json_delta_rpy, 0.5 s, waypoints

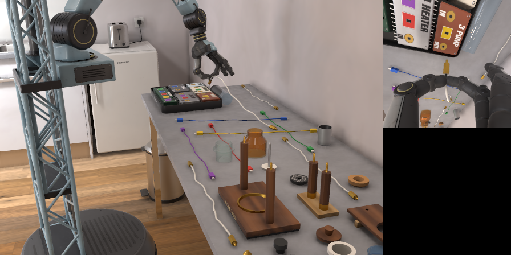R 673 48 155, 16 -23 -96, 99 1 16, 0, tips 0 -12 159, 30 95 176, 0 6 161, -30 95 177. Base. Camera -250 -1659 599, 41 85 -33, 90 -44 -3

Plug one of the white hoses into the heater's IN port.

{"arm": {"position": {"x": -86.0, "y": 14.8, "z": 32.1}, "rotation": {"roll": -22.5, "pitch": -1.6, "yaw": -13.2}, "thumb": {"thumb_x": 0.0, "thumb_y": 8.0, "thumb_z": -5.7}, "index": {"index_x": 0.0, "index_y": -0.1, "index_z": 0.1}, "middle": {"middle_x": 0.0, "middle_y": -13.5, "middle_z": -8.7}, "ring": {"ring_x": 0.0, "ring_y": -0.4, "ring_z": 0.2}}, "base": {"forward": 0.1, "left": 0.0, "turn_left": 0.0}}
